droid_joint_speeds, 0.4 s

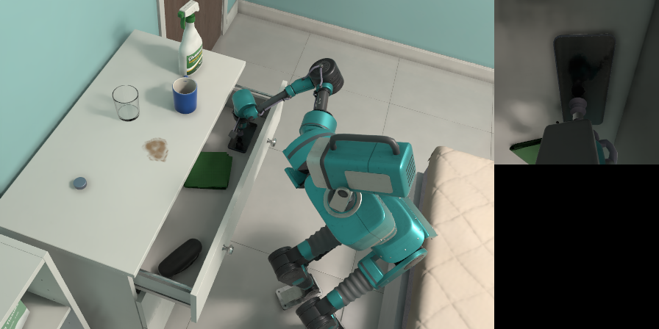R joints 115 135 -113 125 74 -61 116, 115 -555 26, -3 -6 -100, -84 54 -1, 40. Torso joints 228. Camera 709 462 1405, -32 -51 -80, -89 44 8

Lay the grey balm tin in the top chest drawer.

[-0.11, 0.29, 0.79, 0.26, 0.52, -0.54, -0.15, 0.00, 0.004]
